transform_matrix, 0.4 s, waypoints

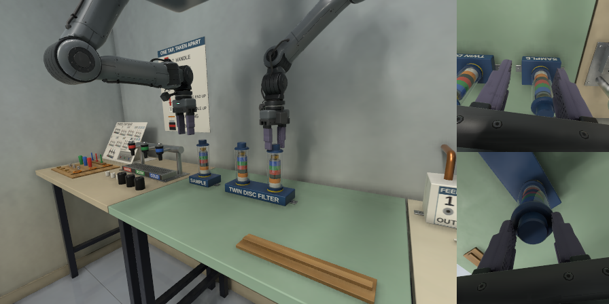R 337 -46 999, 0 0 -100, 92 -40 0, 47. L 218 274 1052, 0 0 -100, 14 99 0, 53. Base. Camera -367 -381 1130, 78 60 -19, 60 -80 -4
right matrix: 0.400 0.917 0.004 0.337 0.917 -0.400 0.000 -0.046 0.001 0.004 -1.000 0.999; gripper: 0.047
left matrix: -0.990 0.144 -0.001 0.218 0.144 0.990 0.001 0.274 0.002 0.001 -1.000 1.052; gripper: 0.053
base: 0.000 0.000 0.000

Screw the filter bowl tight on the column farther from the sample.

right matrix: -0.461 0.888 0.003 0.337 0.888 0.461 0.002 -0.046 0.001 0.003 -1.000 0.999
left matrix: -0.990 0.143 -0.001 0.218 0.143 0.990 0.001 0.274 0.002 0.001 -1.000 1.052
